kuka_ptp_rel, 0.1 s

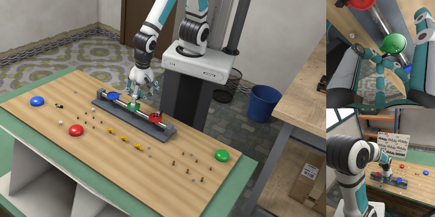R joints 17 9 133 0 38 86, 417 -107 103, 0 0 -100, -21 -98 0, 4, tips 0 -9 133, 94 -31 143, 7 8 134, -7 7 134, -93 -30 143. Torso joints 602. Base. Camera 1396 268 812, -78 -21 -58, -34 93 12

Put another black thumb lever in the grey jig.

PTP_REL {A1 0.03, A2 0.70, A3 0.00, A4 0.00, A5 -0.71, A6 -0.03}
GRIP(0.0)
